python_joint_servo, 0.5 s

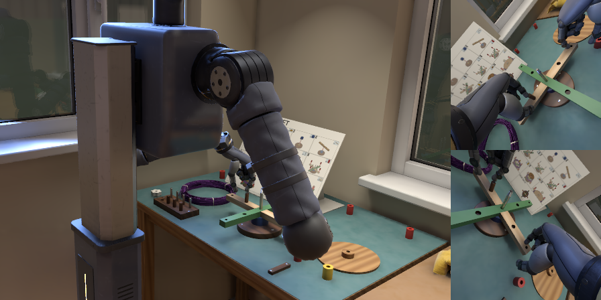R joints 3 35 -42 124 12 -67 27, 382 -105 84, 0 0 -100, 89 46 0, 25, tips 15 19 124, 15 75 125, 6 44 74, -10 40 66, -22 39 60. L joints -4 20 -25 127 13 -77 9, 394 107 114, -2 -1 -100, -90 43 2, 11, tips 15 -29 125, 15 -65 126, 6 -44 74, -10 -40 66, -21 -39 59. Torso joints 778. Base. Camera -588 -953 658, 63 73 -28, 76 -64 4
right.servo_j([0.054, 0.609, -0.734, 2.171, 0.208, -1.171, 0.466])
right.gripper.move(0.025)
right.move_thumb(0.015, 0.019, 0.124)
right.move_index(0.015, 0.075, 0.125)
right.move_middle(0.006, 0.044, 0.074)
right.move_ring(-0.010, 0.040, 0.066)
right.move_little(-0.022, 0.039, 0.060)
left.servo_j([-0.062, 0.352, -0.441, 2.211, 0.236, -1.352, 0.163])
left.gripper.move(0.011)
left.move_thumb(0.015, -0.029, 0.125)
left.move_index(0.015, -0.065, 0.126)
left.move_middle(0.006, -0.044, 0.074)
left.move_ring(-0.010, -0.040, 0.066)
left.move_little(-0.021, -0.039, 0.059)
torso.move(0.778)
base.move(0.000, 0.000, 0.000)

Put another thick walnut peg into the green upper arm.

right.servo_j([0.072, 0.568, -0.790, 2.273, 0.186, -1.284, 0.449])
right.gripper.move(0.012)
right.move_thumb(0.015, 0.027, 0.124)
right.move_index(0.016, 0.066, 0.125)
right.move_middle(0.006, 0.043, 0.075)
right.move_ring(-0.010, 0.040, 0.067)
right.move_little(-0.021, 0.039, 0.060)
left.servo_j([-0.153, 0.369, -0.372, 2.339, 0.158, -1.415, 0.262])
left.gripper.move(0.010)
left.move_index(0.015, -0.064, 0.125)
